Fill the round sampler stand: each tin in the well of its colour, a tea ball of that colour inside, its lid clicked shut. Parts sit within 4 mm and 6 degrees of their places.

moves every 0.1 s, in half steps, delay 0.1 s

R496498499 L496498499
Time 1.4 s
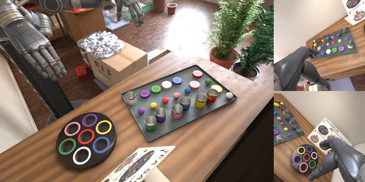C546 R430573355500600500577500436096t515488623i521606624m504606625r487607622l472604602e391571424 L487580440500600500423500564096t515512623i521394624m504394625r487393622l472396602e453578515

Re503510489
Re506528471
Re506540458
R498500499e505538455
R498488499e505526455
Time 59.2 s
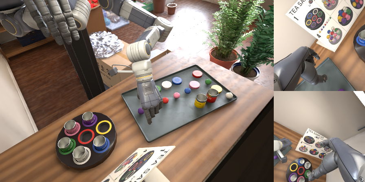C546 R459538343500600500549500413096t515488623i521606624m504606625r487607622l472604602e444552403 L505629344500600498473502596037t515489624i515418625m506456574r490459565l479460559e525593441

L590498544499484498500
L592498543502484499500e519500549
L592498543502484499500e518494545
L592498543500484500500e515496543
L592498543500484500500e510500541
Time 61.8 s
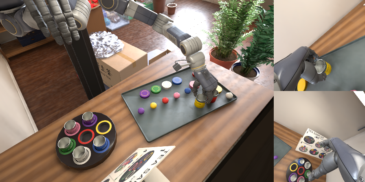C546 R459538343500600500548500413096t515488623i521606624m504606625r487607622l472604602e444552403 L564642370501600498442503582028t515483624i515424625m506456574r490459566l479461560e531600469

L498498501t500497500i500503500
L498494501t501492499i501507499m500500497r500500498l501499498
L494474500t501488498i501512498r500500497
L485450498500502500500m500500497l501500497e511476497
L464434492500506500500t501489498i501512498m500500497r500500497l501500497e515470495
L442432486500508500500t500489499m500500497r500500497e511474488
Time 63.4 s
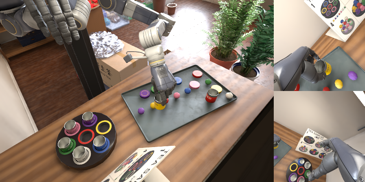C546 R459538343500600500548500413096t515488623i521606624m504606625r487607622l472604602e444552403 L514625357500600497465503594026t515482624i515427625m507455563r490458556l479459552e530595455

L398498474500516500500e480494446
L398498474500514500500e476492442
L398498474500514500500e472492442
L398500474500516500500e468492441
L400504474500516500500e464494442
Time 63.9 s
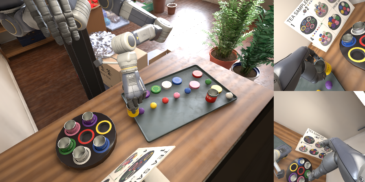C546 R459538343499600500548500413096t515488623i521606624m504606625r487607622l472604602e444552403 L485625350500600498479502598026t515482624i515427625m507455563r490457556l478458551e524594440

L400508474498514501500e461498445
L405518476498514501500e456502451
L416528479500512500500e456506459
L444536488500508500500e468512476
L469536495
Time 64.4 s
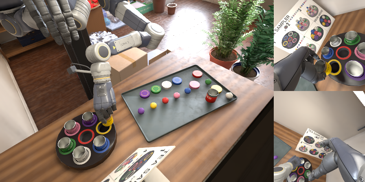C546 R459538343500600500548500413096t515488623i521606624m504606625r487607622l472604602e444552403 L459629343500600498493502600026t515482624i515427625m507455563r490457556l478458551e512593426

L487522500498502501500
hold
hold
hold
Lt502486498i501513498
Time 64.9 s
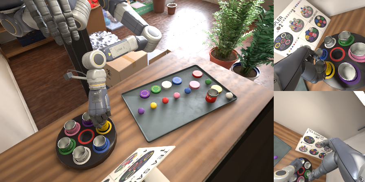C546 R459538343500600500549500413096t515488623i521606624m504606625r487607622l472604602e444552403 L456634342500600497495503600026t515482624i515427625m507455563r490457556l478458551e510596425

L501504502t502482496i502517496
L501508502t502481496i502518496
L499510502t501480496i502519496
L499508502
L499508502
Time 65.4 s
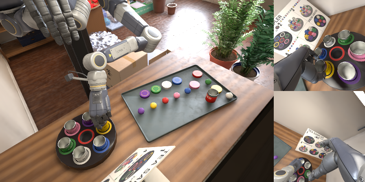C546 R459538343500600500548500413096t515488623i521606624m504606625r487607622l472604602e444552403 L456636343500600497495503600025t515481624i515427625m507455563r490457556l478458551e510597426

L500508500i502520495m500500499
L500510500
L499510502
L499510502
L498510501
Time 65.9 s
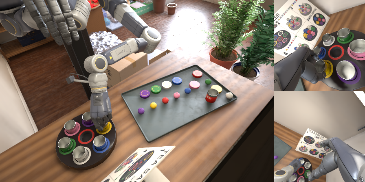C546 R459538343500600500548500413096t515488623i521606624m504606625r487607622l472604602e444552403 L456639342500600497495503600025t515481624i514427625m507455562r490457556l478458551e510598426

L498510501
L499508502
L499504502
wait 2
Lt500490498i501510498
L499500502t501500500i500501500
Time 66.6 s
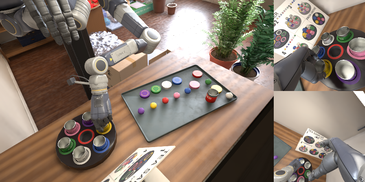C546 R459538343500600500548500413096t515488623i521606624m504606625r487607622l472604602e444552403 L456641342500600497495503600025t515481624i514427625m507455562r490457556l478458551e509599427

Lt500502500i500499500
Lt500503500i500498500
L499498502t500504500i500497500
L501492502t500505500i501495500m500501503r500501502l500501501
L512474505500498500500t500503500m500501507r500502506l501503503
L528458508500496500500m500501509r500501504l501502505e520478504
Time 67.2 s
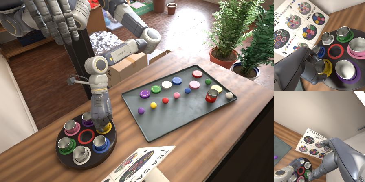C546 R459538343500600500548500413096t515488623i521606624m504606625r487607622l472604602e444552403 L456640343500600497494503600033t515487624i514421625m507456564r490458557l478459551e509599427

L556456519500490500500m500501507r500501503e535480521
L583464527500486500500t500502500i500497500m500500505r500501505l500500502e543490539
L597478531502484499500r500501505l500499503e543500552
L603488532502484499500i500498500m500499502l500500503e540502557
L603496532500484500500r500500502e537504560
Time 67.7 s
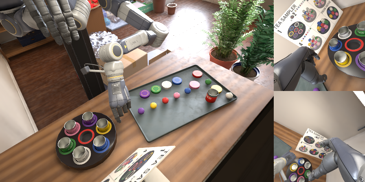C546 R459538343500600500548500413096t515488623i521606624m504606625r487607622l472604602e444552403 L477631348500600497483503598037t515489624i515417625m507457573r490460564l479460557e519596435

L602500532500484500500e533504561
L600500533502484499500l500500501e525504557
L601498530501484498500e520504554
L601498530499484498500e520500553
L602498532500484500500e517498551
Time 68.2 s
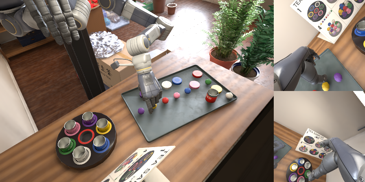C546 R459538343500600500548500413096t515488623i521606624m504606625r487607622l472604602e444552403 L506631357501600498468503595037t515489624i515417625m507456574r490460566l478461559e528597452

L603498532500484500500e514498546
L603498530500484500500e510496541
L601498530502484499500e508494535
L602498532501484498500e507494531
L602498532499484498500e508494527
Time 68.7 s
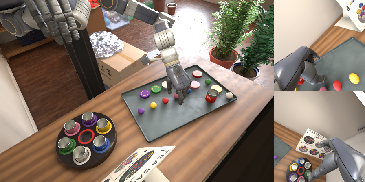C546 R459538343500600500548500413096t515488623i521606624m504606625r487607622l472604602e444552403 L535631365501600498454502589037t515489624i515417625m507456574r490460566l478461559e532597465

L602498532499482498500e507492523
L601498530500482500500e507488515
L599498531500484500500e505488511
L597502531499484498500e506488507
L592506529499486498500
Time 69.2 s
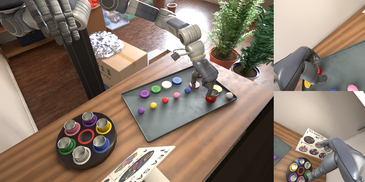C546 R459538343500600500548500413096t515488623i521606624m504606625r487607622l472604602e444552403 L564631373501600499440502580037t515489624i515417625m507456574r490460566l478461559e534594471

L571508522499488498500
L546512515500492500500
L521508508
L503502503499498498500
hold
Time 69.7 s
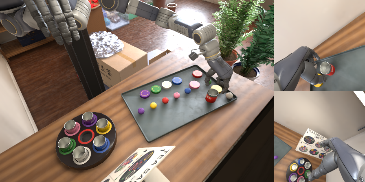C546 R459538343500600500548500413096t515488623i521606624m504606625r487607622l472604602e444552403 L579634377501600499434502575037t515489624i515417625m507456574r490460566l478461559e534593471

hold
hold
hold
L496496499
hold
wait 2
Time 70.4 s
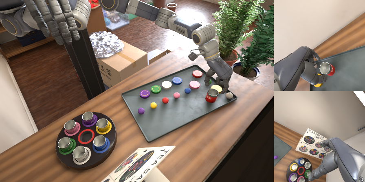C546 R459538343500600500549500413096t515488623i521606624m504606625r487607622l472604602e444552403 L579634377502600498434502575037t515489624i515417625m507456574r490460566l478461559e534593471

L498512501
L498526501500502500500
L496532499
L496530499t500496500i500504500
L496522501t500495500i500505500
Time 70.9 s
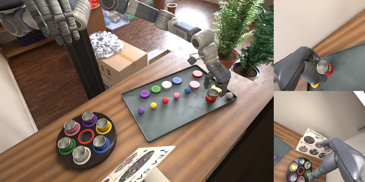C546 R459538343500600500548500413096t515488623i521606624m504606625r487607622l472604602e444552403 L579639377501600498434502576037t515489624i515417625m507456574r490460566l478461559e533595471

L499512502i500505500
Lt500496500i500505500
L496500501t500496500i500505500
Li500505500
Lt500501500i500502500
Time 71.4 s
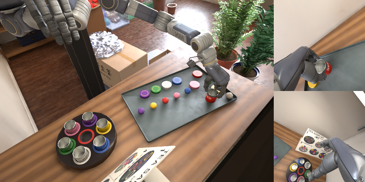C546 R459538343500600500548500413096t515488623i521606624m504606625r487607622l472604602e444552403 L579642377502600498434502576028t515483624i515425625m507456574r490460566l478461559e532597471

Lt500497499i500504499
L498494501t500492499i501508499m500500497r500499498l501500498
L496472499t501488498i501511498r500500497e508482500
L489446497m500500497l501499497
L473426493500504500500t501488498i501511498m500500497r500500497
L452418487500508500500m500500497r500500497l500500498
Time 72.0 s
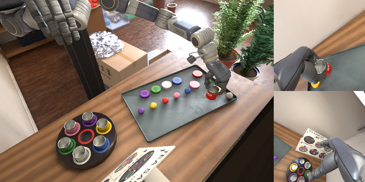C546 R459538343499600500549500413096t515488623i521606624m504606625r487607622l472604602e444552403 L578635376502600498435502576026t515482624i515426625m507456571r490460563l479460557e534594471

L429434479500512500500m500500497r500500497l500500498
L410460471500514500500i502512498m500500497r500500497l500500498e503488489
L400482467500516500500e499498484
L396494466500516500500m500500497r500499497l500499498e498504478
L395500469500516500500e496504474
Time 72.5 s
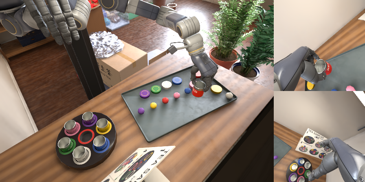C546 R459538343500600500549500413096t515488623i521606624m504606625r487607622l472604602e444552403 L556623369502600498445503583026t515482624i515426625m507456566r490460559l479460554e535590470

L397498468500516500500m500500497l500499498
L397498468501516502500m500499498r499499499l500499498
L396498466501516502500
L396500466500516500500e491498455
L396500466500516500500r500499499e490494453
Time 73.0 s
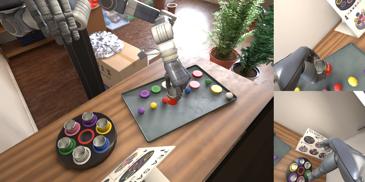C546 R459538343500600500548500413096t515488623i521606624m504606625r487607622l472604602e444552403 L527623360501600498458502591026t515482624i516426625m507455563r490459557l478458551e533592461

L397498468500516500500e486496448
L397498468500518500500e484496446
L397498468500518500500
L396496466500516500500
L396498466500516500500
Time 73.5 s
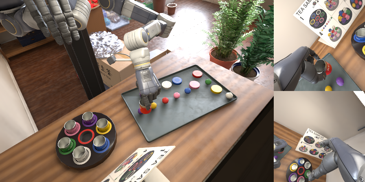C546 R459538343499600500548500413096t515488623i521606624m504606625r487607622l472604602e444552403 L499623352501600498473502596026t515482624i516426625m507455563r490458556l478458551e529591447

L397498468498516501500e470490440
L397498468498516501500
L397498468500516500500
L398498468500516500500
L398498468498516501500e449486440
